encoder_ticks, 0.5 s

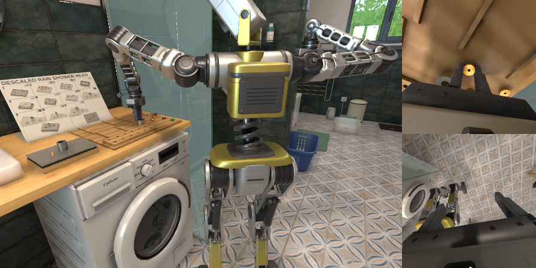R joints 148 89 -109 134 -60 116 -128, 241 -329 1130, 0 0 -100, 0 -100 0, 110. L joints -39 123 -2 89 124 -50 69, 393 500 911, 0 0 -100, 95 -31 0, 24. Torso joints 432. Base. Camera -744 217 1257, 93 -5 -37, -6 -100 -2
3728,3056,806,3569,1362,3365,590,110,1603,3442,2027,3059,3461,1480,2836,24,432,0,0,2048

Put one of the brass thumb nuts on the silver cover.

3729,3057,807,3569,1362,3366,590,110,1693,3461,1979,3076,3486,1438,2861,0,431,0,0,2048
